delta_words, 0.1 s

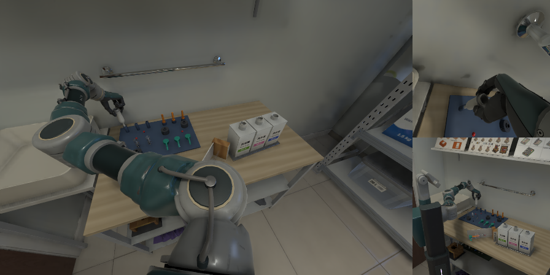R -465 417 600, 0 100 0, 16 0 99, 21, tips 15 28 124, 24 63 126, 6 65 125, -10 40 64, -21 39 58. Base. Head -84 45. Camera 566, 0 71 70, 100 0 0

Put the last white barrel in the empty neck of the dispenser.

R right 0 tipaway 0 close 15t500507498i499496498m500496499r500500497l501500498 B500500500
